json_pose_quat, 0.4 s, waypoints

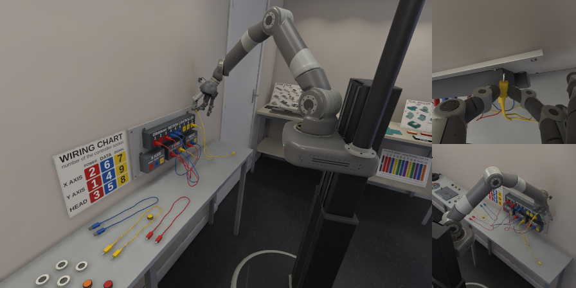R 653 -363 1156, 51 14 -85, -38 -85 -37, 10, tips 0 -18 176, 30 104 173, 0 15 178, -30 98 175. Base. Camera 250 907 1523, 19 -89 -41, -97 -23 6
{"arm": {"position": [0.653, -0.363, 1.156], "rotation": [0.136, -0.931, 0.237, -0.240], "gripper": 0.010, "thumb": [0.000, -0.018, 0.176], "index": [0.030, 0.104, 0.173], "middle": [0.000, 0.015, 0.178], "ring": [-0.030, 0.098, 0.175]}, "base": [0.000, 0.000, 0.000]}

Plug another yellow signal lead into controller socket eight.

{"arm": {"position": [0.656, -0.358, 1.145], "rotation": [0.138, -0.928, 0.249, -0.242], "gripper": 0.000, "thumb": [0.000, -0.012, 0.173], "index": [0.030, 0.105, 0.172], "middle": [0.000, 0.005, 0.174]}}
